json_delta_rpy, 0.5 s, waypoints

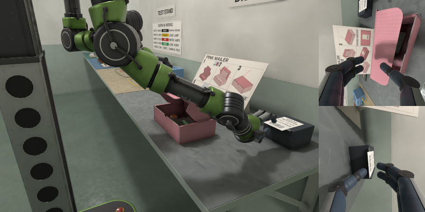R 606 -343 89, 98 12 -15, 15 2 99, 22, tips 0 -20 145, 12 19 147, -12 19 147. L 350 -53 234, 79 -2 -62, -62 2 -79, 36, tips 0 27 145, 12 -26 146, -12 -26 147. Base. Camera 4 -766 403, 39 85 -35, 91 -42 -2

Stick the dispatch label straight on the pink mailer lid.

{"right": {"position": {"x": 28.6, "y": 5.0, "z": -14.9}, "rotation": {"roll": 1.2, "pitch": -7.6, "yaw": -0.5}, "grip": 0.18, "thumb": {"thumb_x": 0.0, "thumb_y": 0.6, "thumb_z": 0.0}, "index": {"index_x": 0.0, "index_y": 0.2, "index_z": 0.1}, "middle": {"middle_x": 0.0, "middle_y": 0.0, "middle_z": -0.2}}, "left": {"position": {"x": 23.6, "y": -0.7, "z": -33.5}, "rotation": {"roll": -0.2, "pitch": 2.6, "yaw": 0.5}, "thumb": {"thumb_x": 0.0, "thumb_y": 0.3, "thumb_z": 0.1}, "index": {"index_x": 0.0, "index_y": -0.4, "index_z": 0.2}, "middle": {"middle_x": 0.0, "middle_y": -0.5, "middle_z": 0.0}}, "base": {"forward": 0.0, "left": 0.1, "turn_left": 0.0}}
